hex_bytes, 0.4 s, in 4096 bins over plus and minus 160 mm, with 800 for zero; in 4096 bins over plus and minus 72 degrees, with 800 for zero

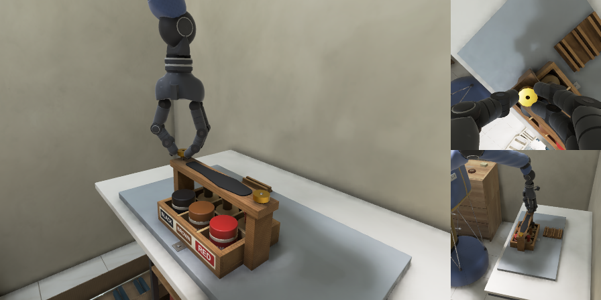R -101 191 589, 0 100 2, 100 0 -9, 19, tips 0 -21 176, 15 21 178, -15 19 178. Base. Camera 376, 1 31 95, 100 -3 0

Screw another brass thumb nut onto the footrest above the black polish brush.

80480B8457F780B8ABF8F800800800800800800800800800800800800
